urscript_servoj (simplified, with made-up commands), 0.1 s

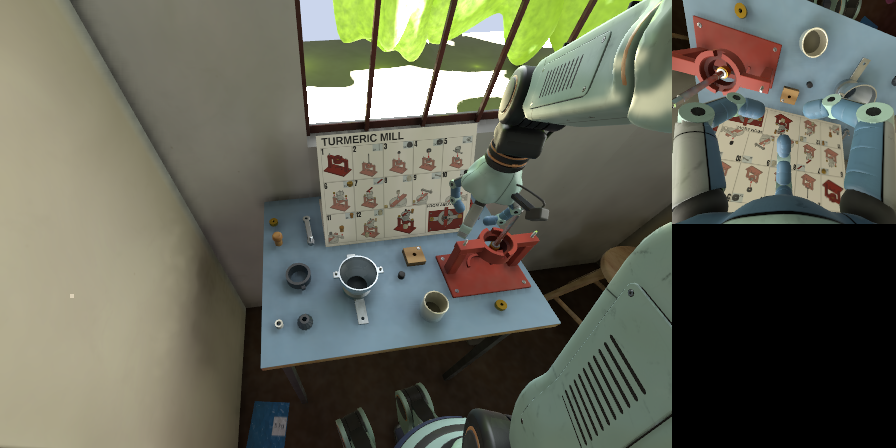R joints 34 -2 116 7 57 -101, 302 -195 236, 0 0 -100, 45 90 1, 46, tips 0 -31 132, 27 16 132, -27 15 132. Torso joints 192. Base. Camera 49 183 676, 60 -23 -77, -35 -94 0
servoj([0.5864, -0.0411, 2.0304, 0.1282, 1.0014, -1.7567])
rq_move(172)
set_thumb([0.000, -0.031, 0.132])
set_index([0.027, 0.016, 0.132])
set_middle([-0.027, 0.015, 0.132])
set_torso([0.192])
set_base([0.000, 0.000, 0.0000])

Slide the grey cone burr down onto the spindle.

servoj([0.4457, -0.0804, 2.1256, 0.1164, 0.9333, -1.6179])
